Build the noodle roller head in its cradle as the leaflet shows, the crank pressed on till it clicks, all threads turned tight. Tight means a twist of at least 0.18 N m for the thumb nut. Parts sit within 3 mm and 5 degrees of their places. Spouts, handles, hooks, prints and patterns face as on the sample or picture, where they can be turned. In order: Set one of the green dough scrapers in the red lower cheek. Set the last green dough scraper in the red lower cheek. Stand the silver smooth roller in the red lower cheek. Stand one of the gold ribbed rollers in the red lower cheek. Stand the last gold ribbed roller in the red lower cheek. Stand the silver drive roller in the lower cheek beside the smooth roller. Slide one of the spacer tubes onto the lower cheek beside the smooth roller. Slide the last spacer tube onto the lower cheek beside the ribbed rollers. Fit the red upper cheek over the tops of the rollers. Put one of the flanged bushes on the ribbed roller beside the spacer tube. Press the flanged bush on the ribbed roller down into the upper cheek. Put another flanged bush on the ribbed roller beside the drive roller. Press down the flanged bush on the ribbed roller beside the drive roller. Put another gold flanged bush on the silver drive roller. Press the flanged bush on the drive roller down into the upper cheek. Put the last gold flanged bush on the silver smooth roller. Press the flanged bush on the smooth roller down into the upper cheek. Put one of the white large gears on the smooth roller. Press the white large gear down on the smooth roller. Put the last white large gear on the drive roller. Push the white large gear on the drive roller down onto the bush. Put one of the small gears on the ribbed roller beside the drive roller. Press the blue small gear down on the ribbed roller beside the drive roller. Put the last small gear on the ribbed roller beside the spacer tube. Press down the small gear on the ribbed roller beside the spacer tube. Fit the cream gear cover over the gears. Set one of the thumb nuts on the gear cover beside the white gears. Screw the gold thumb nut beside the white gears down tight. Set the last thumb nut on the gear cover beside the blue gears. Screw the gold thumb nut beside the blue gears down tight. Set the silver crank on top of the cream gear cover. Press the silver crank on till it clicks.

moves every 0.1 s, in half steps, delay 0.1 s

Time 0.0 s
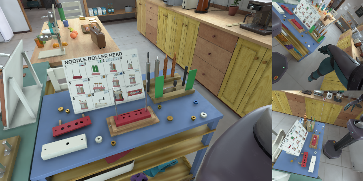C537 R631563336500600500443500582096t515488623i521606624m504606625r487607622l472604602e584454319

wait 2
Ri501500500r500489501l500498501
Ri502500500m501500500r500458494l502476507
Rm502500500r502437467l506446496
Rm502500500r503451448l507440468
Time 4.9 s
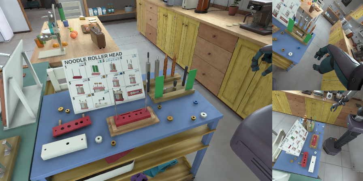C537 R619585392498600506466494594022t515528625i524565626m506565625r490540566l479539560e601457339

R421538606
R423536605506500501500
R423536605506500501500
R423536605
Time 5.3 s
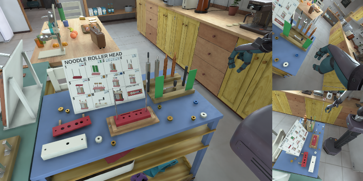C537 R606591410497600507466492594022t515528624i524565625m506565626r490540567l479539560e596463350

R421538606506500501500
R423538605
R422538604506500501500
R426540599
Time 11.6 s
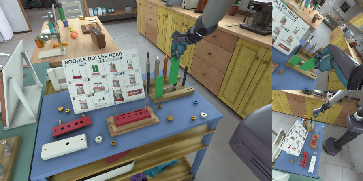C537 R542589430496599512467488593000t515540624i524552626m507552625r490540560l480538555e561470348

R379522431
R379522431
R378520434
R378520434
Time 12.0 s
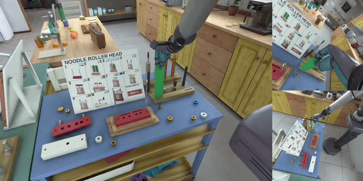C537 R522593418497599511466489594000t515540624i524552626m507552625r490540560l480538555e543475336

R377520432
R379522431498500501500
R382524434
R390528438
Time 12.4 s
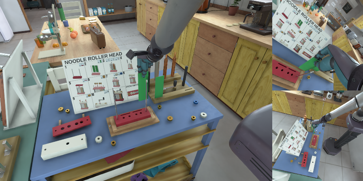C537 R501597407497599511467489594000t515540624i524552626m507552625r490540560l480538555e530482321

R405534445
R424538457
R453538471
R476532485
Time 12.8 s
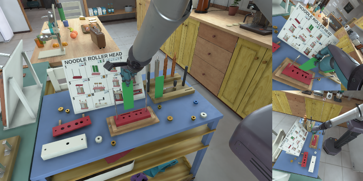C537 R484603398497599510467489594000t515540624i524552626m507552625r490540560l480538555e521491310

R493520493
hold
R502502499
hold
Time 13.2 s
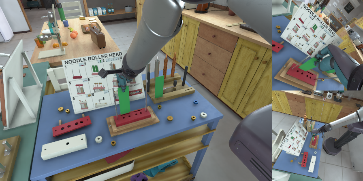C537 R481607396496599510467489594000t515540624i524552626m507552625r490540560l480538555e518496308

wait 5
R504496499
hold
hold
R503498498
hold
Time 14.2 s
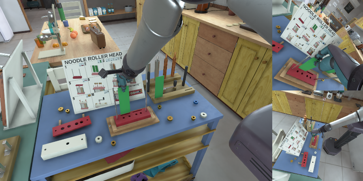C537 R481607396496599510467489594000t515540624i524552626m507552625r490540560l480538555e518496309

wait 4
R503500501
R501504502
R499508503
R499510503
R499510503
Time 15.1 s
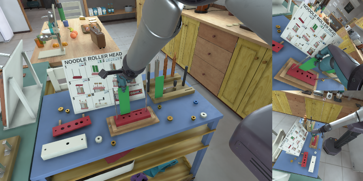C537 R481608396497599510467489594000t515540624i524552626m507552625r490540560l480538555e518496309

R501510502500500500500
R503510501
R502510499
R503510498
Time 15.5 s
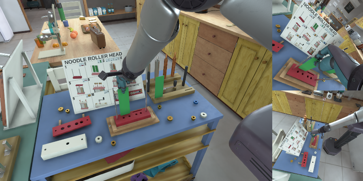C537 R480610397497599510467489594000t515540624i524552626m507552625r490540560l480538555e517498310

R502510496503500501500
R502510496503502501500
R504510495503502501500
R502512496
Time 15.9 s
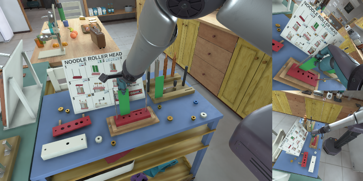C537 R480612397497599511467489594000t515540624i524552626m507552625r490540560l480538555e516500308

R502512496
R503512498
R503510498
R503508498
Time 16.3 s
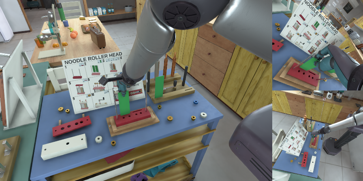C537 R480614396497599511467488594000t515540624i524552626m507552625r490540560l480538555e515503307

R502504499
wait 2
Rt504530485i495484493m498484491l500500499
R503496498t501511496i498494498m499494497l499500500
R503482498t500499500i500501500m500501500l500500501
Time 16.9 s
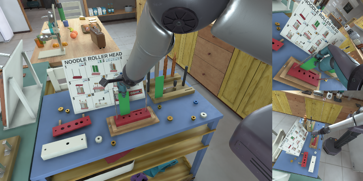C537 R480615396497599512467488594000t515540624i524552626m507553625r490540560l479538555e514504308

R503464498t500497500i500503500m501503500l501500500
R502432499t500496499i501506500m501505499l501500500
R502406499t500493500i501509499m500509499r500500502l500500502
R502384499t500496500i499507499m499506500r500501504l500500502
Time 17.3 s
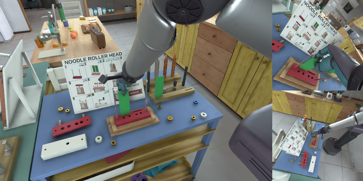C537 R480611396497599511468488594005t515536624i525555626m507556625r490540560l479538555e516500307

R504372499t500498501i499503500e557408492
R504366499r500500503l500500502e564408492
R502364499e567412492
R502364499r500500502e568418491
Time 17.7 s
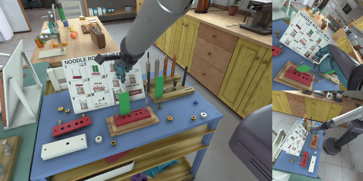C537 R480591396496599512467488594015t515532624i524562625m506562625r490540564l479538557e525485306

R502364499l500501501e569426493
R502364499e569432493
R503366498e568440491
R503370498l501500501e564448492
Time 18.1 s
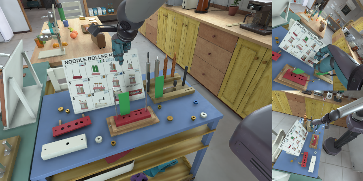C537 R480568396496599512468488594015t515532625i524561626m506562625r490540566l478539559e537472305

R503376498e558456493
R502390499e548466497
R502408499e539474498
R503432498
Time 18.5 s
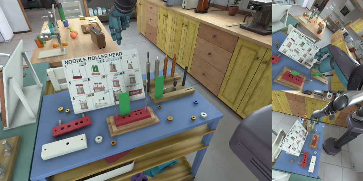C537 R480548396496599512468488594015t515532625i524561626m506562625r490540566l479539560e547464304

R503452498
R503472498
hold
hold
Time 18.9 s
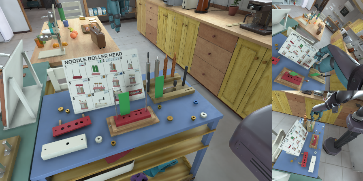C537 R480539396497599511468488594015t515532625i524561626m506562625r490540566l479539560e551461304

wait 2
R503500498
R503506498e497510499
R503516498e497520499
R503528498e497532499
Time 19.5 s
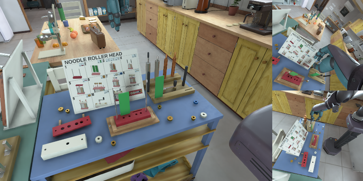C537 R480538396497599511468488594015t515532625i524561626m506562625r490540566l479539560e551461304

R504538499e500542500
R504548499e498550501
R504558499e496556501
R502564499e494558502
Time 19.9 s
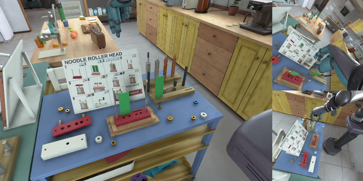C537 R480545396497599511468488594015t515532625i524561626m506562625r490540566l479539560e551467303

R502564499e494558499
R503558498e497556499
R503554498e499554498
R503550498e500554500
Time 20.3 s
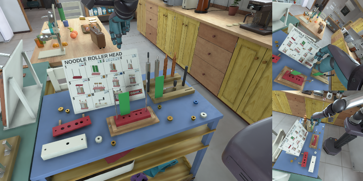C537 R480555396497599511468488594015t515532625i524561626m506562625r490540566l479539560e550477304

R503550498e500554500
R503552498e500556500
R503554498e497556499
R503554498e497556499
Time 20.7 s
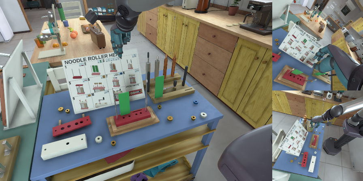C537 R480564396497599512468488594015t515532625i524561626m506562625r490540566l479539560e550486304

R502550499e499554498
R502548499e500554500
R503550501e500554500
R504550499e500554500
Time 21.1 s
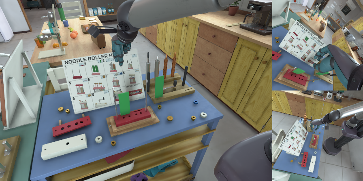C537 R480573396497599511468488594015t515532625i524561626m506562625r490540566l479539560e550495304

R503552498e500554500
R503552498e499554498
R503550498e499554498
R502552499e497554499
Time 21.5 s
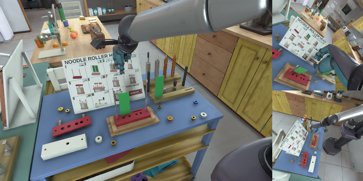C537 R480582396497599511468488594015t515532625i524561626m506562625r490540566l479539560e550504304

R502550499e500554500
R502554499e498556501
R504552499e500556500
R503554498e500556500
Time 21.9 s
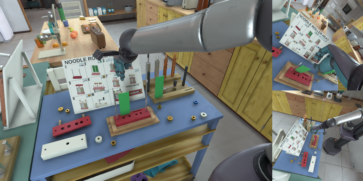C537 R480591396497599511468488594015t515532625i524561626m506562625r490540566l479539560e550513304

R503552498e500556500
R503552498e500556500
R502546499e502554499
R502538499e503550498
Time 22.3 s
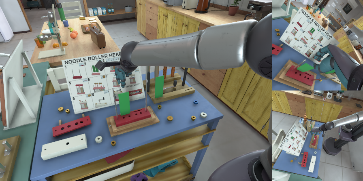C537 R480600396497599511468488594015t515532625i524561626m506562625r490540566l479539560e550522304

R502526499e502538499
R503516498e502522499
hold
hold
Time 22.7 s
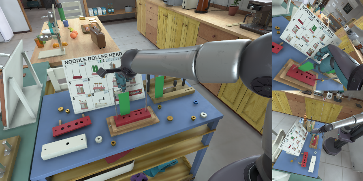C537 R480606396497599512468488594015t515532625i524561626m506562625r490540566l479539560e551529303

R503500501
hold
hold
hold
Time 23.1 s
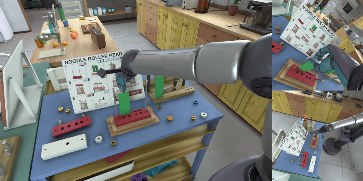C537 R480606396497599511468488594015t515532625i524561626m506562625r490540566l479539560e551529304

R513492506t500496500i500504500m500504500
R527486516
R550482537t500497500
R571482554
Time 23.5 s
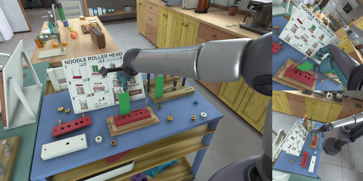C537 R482605398497599511468488594022t515528625i524565626m506565625r490540566l479539560e552529304

R591484570497500499500
R603484576
R606486579
R606486581497500499500
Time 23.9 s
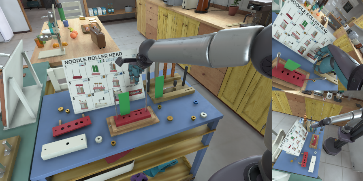C537 R497602409497599510468489594023t515528624i524565626m506566625r490540566l479539560e558526310

R606488581
R606492581497500499500
R603506576
R593520568498500501500
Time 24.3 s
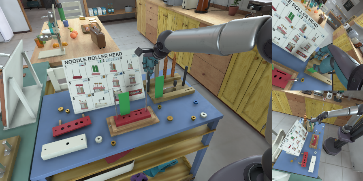C537 R514601423498600509467491594023t515528624i524565626m506566625r490540566l479539560e565524318

R572540551
R549552535
R526550519
R513540508500500500500
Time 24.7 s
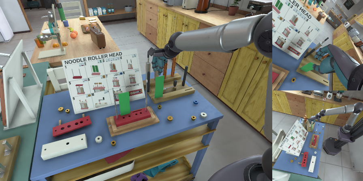C537 R525608432497600508467492594023t515528624i524565626m506566625r490540566l479539560e568525326

R506524501
hold
hold
hold
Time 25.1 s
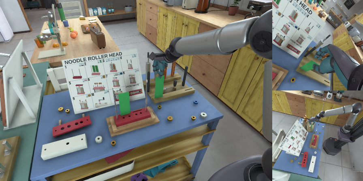C537 R525612433497600508467492594023t515528624i524565626m506566625r490540566l479539560e568526329

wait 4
R502514499t500506500i500494500m500495500
R502530499
R502540499t500506500i500494500m500495500
R502538499t500505500i500494500m500495500
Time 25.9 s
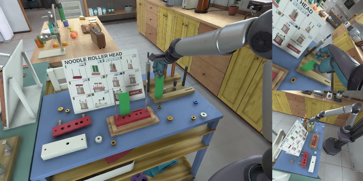C537 R525614433497600508467492594014t515532625i524561626m506562625r490540566l479539560e567526329

R503524498t500505500i500494500m500495500
R503512498t500505500i499493500m500495500
Rt500505500m500495500
Rt500500499i499498499m500495500
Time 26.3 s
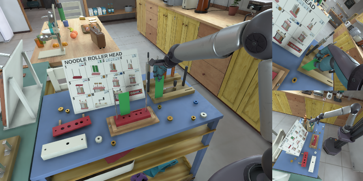C537 R525619433497600508467492594003t515538625i524555626m506556625r490540566l479539560e566527331

Rt501509497i499493497m500497498
Rt503526489i497486494m499491494r500500497l500501498
Rt505540479i495480491m499485490l500500497
Rt506542475i493478489m498482489r500500497l501500497
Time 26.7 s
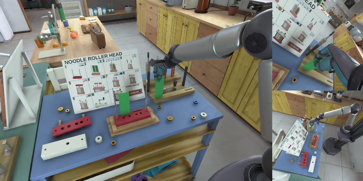C537 R525619433497600508467492594000t515539624i525553626m506553625r490540566l479539559e566527331

Ri493477489r500500497l501500497
Rt507540476i494477488
Rt506540476m498482489l501499498
hold
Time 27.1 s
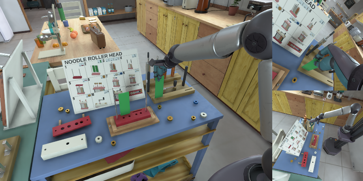C537 R525619433497600508467492594000t515541624i524553626m507553625r491540562l479539555e566527331

hold
Ri494477488
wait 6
R502480499
R502460499
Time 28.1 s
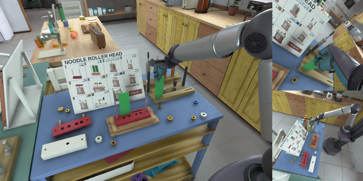C537 R525619433497600508467492594000t515541624i524553626m506553625r491540561l480538554e566527331

R501428497
R497404492
R480388477
R462386460
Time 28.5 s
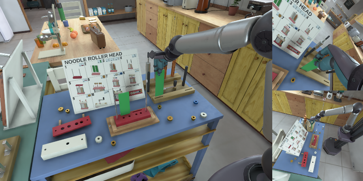C537 R525608432497600508467492594000t515541624i524553626m506554625r491540561l480538554e568525328

R438412435
R419442417502500499500
R406476404503498501500
R403496399
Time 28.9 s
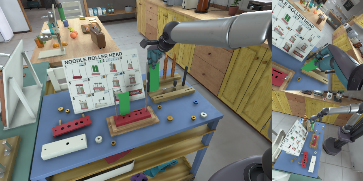C537 R514594422497600508467491594000t515541624i524553626m506554625r491540561l480538554e570522319

R404518400e472502449
R413534407503500501500
R430552426
R452560448
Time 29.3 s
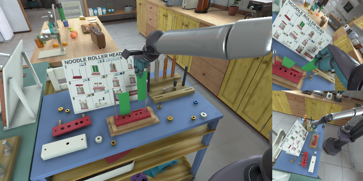C537 R498597405497599510467490594000t515541624i524553626m506554625r491540561l480538554e566522310

R477558472
R491546487
R499528496
hold
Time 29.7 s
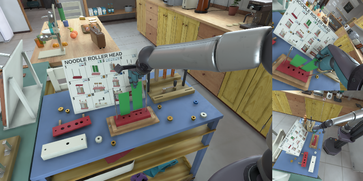C537 R493606401497599510467489594000t515541624i524553626m506554625r491540561l480538554e560524307

hold
hold
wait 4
R503500498501502502500
R503502498
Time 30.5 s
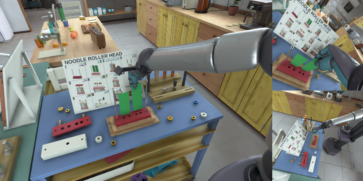C537 R493607401497599510467489594000t515541624i524553626m506554625r491540561l480538554e559525307

R502506499501504504500
R502508499501504504500
R502510499
R502510499501502502500
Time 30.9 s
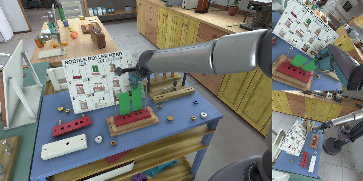C537 R493609401495599511469488594000t515541624i524553626m506554625r491540561l480538554e559525307

R503510498
R503510498
R503510498
R503510501
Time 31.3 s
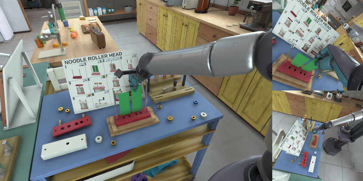C537 R493611400495599511470488594000t515541624i524553626m506554625r491540561l480538554e558526307

R503510501
R503512501
R503512498
R503512498
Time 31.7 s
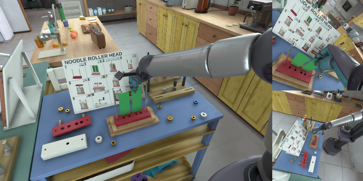C537 R493613401495599511469488594000t515541624i524553626m506554625r491540561l480538554e557526307

R502510499
R502510499
R502508499
hold
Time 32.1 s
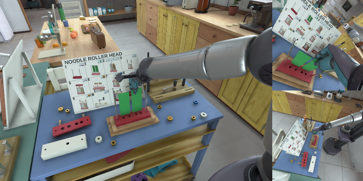C537 R493615401495599511469488594000t515541624i524553626m506554625r491540561l480538554e555527307

hold
hold
Rt504532484i495482492m499486492l499500500
R503494498t501511496i498494498m500495498l499500500
R503480498t500499500i499501500m499501500l501500500
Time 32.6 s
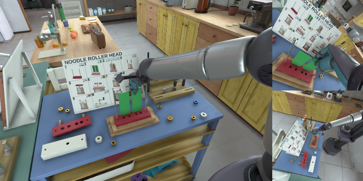C537 R493615401495599511469488594000t515540624i524552626m507554625r491540561l480538554e555527307

R502460499t499497500i500503500m498503500l501500500
R503432501t500496500i500505500m499505500
R503408501t500489500i500516500m499512500r500500502l500500502
R505386504t500491500i499511499m500509500
